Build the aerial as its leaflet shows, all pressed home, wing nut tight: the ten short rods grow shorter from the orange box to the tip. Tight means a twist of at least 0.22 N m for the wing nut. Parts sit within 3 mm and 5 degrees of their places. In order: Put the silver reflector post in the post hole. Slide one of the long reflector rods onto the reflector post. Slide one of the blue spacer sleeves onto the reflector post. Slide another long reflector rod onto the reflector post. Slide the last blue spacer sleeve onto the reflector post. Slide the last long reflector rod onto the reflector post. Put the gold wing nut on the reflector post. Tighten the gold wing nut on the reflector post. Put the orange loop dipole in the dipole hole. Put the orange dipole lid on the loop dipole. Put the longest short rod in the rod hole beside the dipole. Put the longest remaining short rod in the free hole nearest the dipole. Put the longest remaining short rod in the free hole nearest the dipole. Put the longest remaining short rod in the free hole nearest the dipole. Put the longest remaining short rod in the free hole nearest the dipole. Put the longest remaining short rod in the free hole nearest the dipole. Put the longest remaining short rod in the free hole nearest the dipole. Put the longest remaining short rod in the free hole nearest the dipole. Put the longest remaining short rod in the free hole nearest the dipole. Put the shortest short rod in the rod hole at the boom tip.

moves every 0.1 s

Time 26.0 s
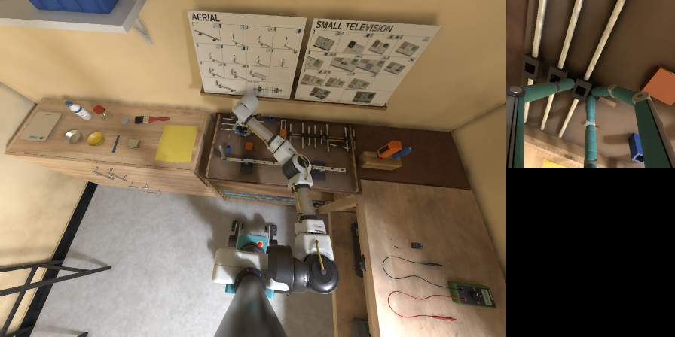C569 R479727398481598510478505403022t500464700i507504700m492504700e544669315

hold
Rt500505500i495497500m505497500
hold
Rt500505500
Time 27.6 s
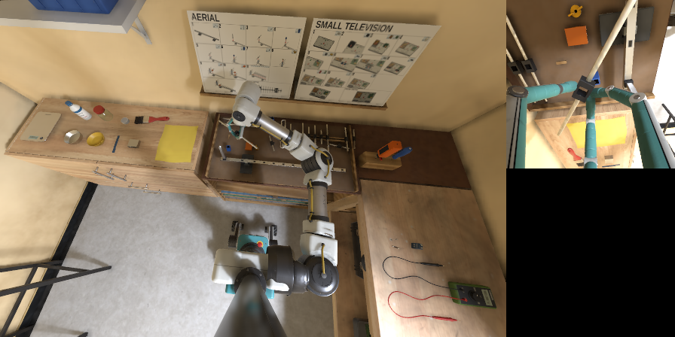C569 R475689370474597504433485427013t500471698i503502699m496502700e561655315

R470442463496533499500e489449500
R465451463498537496500e480444498
R462461463499541493500e471442495
R460475465501544491500e463438491
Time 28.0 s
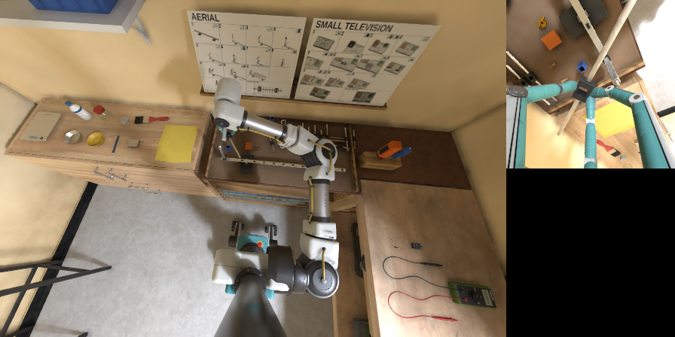C569 R464671357483598512406488467013t500471698i503502699m496502700e556636315

R460489466503544490500e454449490
R467504473504536491500
R476514481503526493500
R488514490502515497500
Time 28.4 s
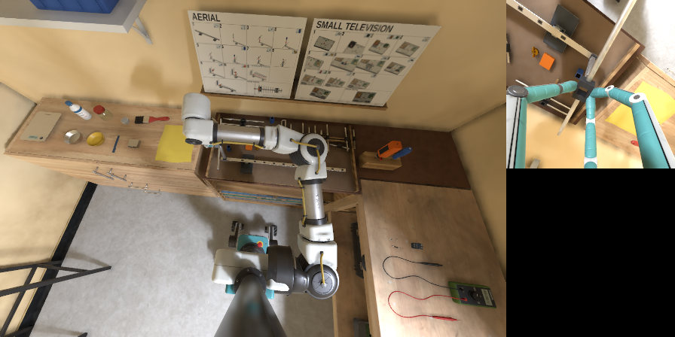C569 R455672349500598520400499506013t500471698i503502699m496502700e543622312

hold
R499501498500502500500
hold
hold
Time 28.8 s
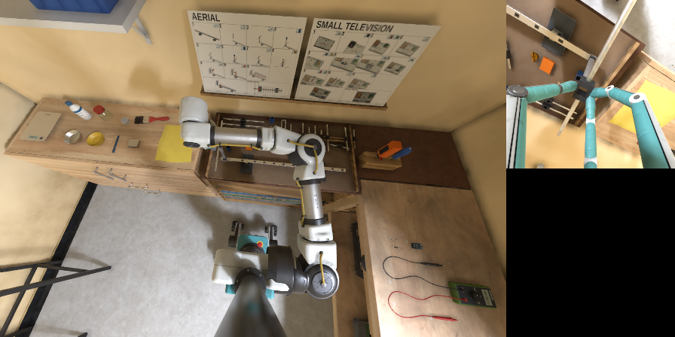C569 R455673349501598520401499510013t500471698i503502699m496502700e541623312

hold
R499508499501501498500
R498516499501502497500
R498522499501502497500
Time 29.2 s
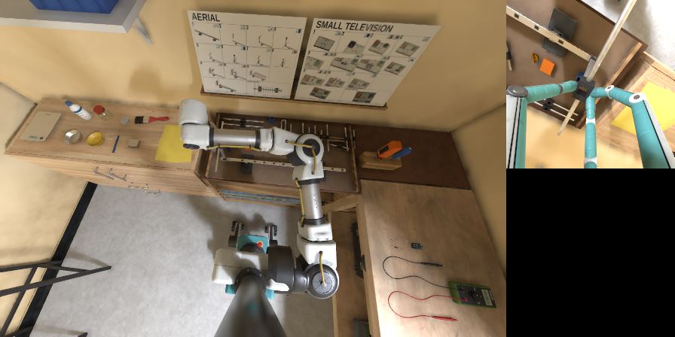C569 R455675349503598520401501511013t500471698i503502699m496502700e540624312

R498519499501501498500
R499512498
hold
hold
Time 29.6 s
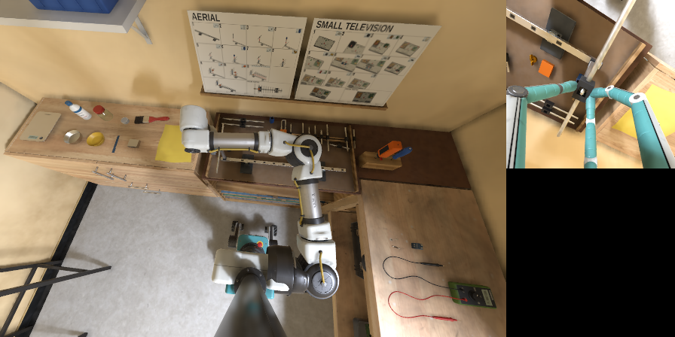C569 R455680349505598521401502512013t500471698i503502699m496502700e539626313

hold
R499513499
R499527499
R499542499e505520505
